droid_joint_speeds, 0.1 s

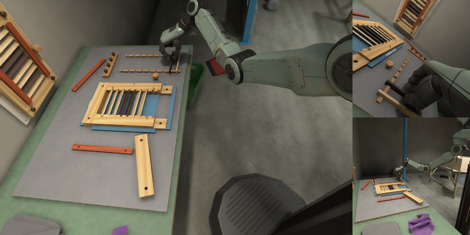R joints 15 46 60 34 -84 -57, 796 -61 67, 3 4 -100, 71 70 5, 13, tips 19 40 149, 31 72 150, 9 72 150, -13 49 79. Torso joints 576. Base. Camera 60 408 746, 50 -30 -81, -62 -78 -10

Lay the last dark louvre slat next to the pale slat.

[-0.02, 0.01, -0.22, 0.00, 0.18, -0.10, 0.89, 0.000, 0.000, 0.000, 0.000, 0.000, 0.000, 0.000, 0.000, 0.000, 0.000, 0.000, 0.000, 0.000, 0.000, 0.000, 0.00]
